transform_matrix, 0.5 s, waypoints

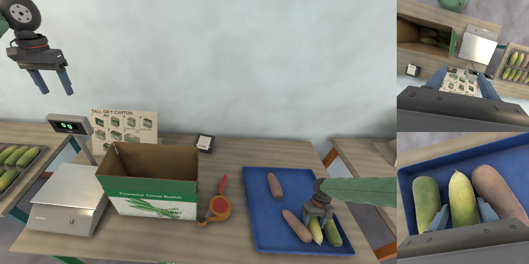R 385 -857 30, -38 13 -91, 32 95 0, 65. L 851 56 618, -7 3 -100, 34 94 0, 70. Base. Camera 235 -224 915, 70 -23 -68, -29 -96 2
right matrix: -0.866 0.322 -0.382 0.385 0.294 0.947 0.131 -0.857 0.404 0.001 -0.915 0.030; gripper: 0.065
left matrix: -0.938 0.339 -0.066 0.851 0.338 0.941 0.025 0.056 0.071 0.002 -0.998 0.618; gripper: 0.070
base: 0.000 0.000 0.000

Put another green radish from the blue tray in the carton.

right matrix: -0.864 0.322 -0.386 0.385 0.296 0.947 0.126 -0.857 0.406 -0.005 -0.914 0.031; gripper: 0.059
left matrix: -0.939 0.339 -0.066 0.851 0.338 0.941 0.025 0.056 0.070 0.001 -0.998 0.618
